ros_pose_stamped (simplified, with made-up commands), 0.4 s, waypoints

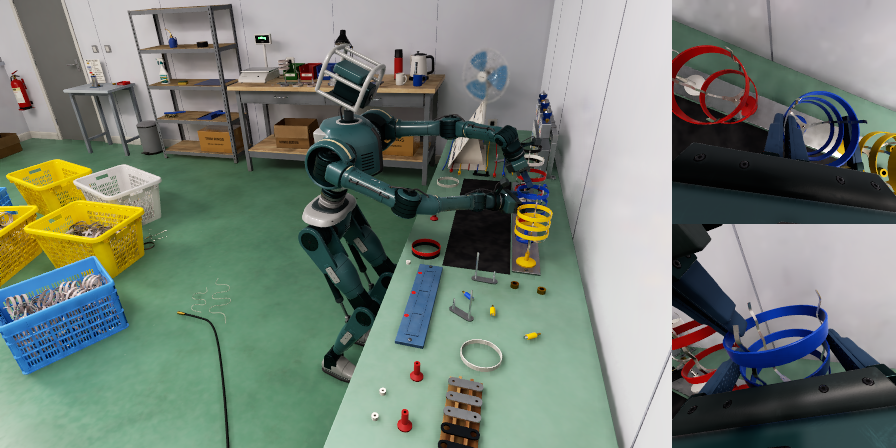R 713 83 167, 85 52 -8, 53 -85 0, 109. L 688 128 213, 46 19 -87, 30 -95 -5, 5. Base. Camera 769 -1507 887, -42 77 -47, 89 45 -6
right_pose: {position: {x: 0.7127, y: 0.0831, z: 0.1674}, orientation: {x: -0.707, y: -0.202, z: -0.652, w: 0.185}}
right_gripper: {position: 0.1094}
left_pose: {position: {x: 0.6880, y: 0.1284, z: 0.2130}, orientation: {x: -0.956, y: -0.143, z: -0.249, w: 0.064}}
left_gripper: {position: 0.0049}
base: {forward: 0.0000, left: 0.0000, turn_left: 0.000}

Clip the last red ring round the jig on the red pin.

right_pose: {position: {x: 0.7093, y: 0.0801, z: 0.1676}, orientation: {x: -0.708, y: -0.202, z: -0.651, w: 0.184}}
right_gripper: {position: 0.1100}
left_pose: {position: {x: 0.6879, y: 0.1284, z: 0.2168}, orientation: {x: -0.956, y: -0.143, z: -0.249, w: 0.063}}
left_gripper: {position: 0.0147}
base: {forward: -0.0001, left: 0.0000, turn_left: 0.000}
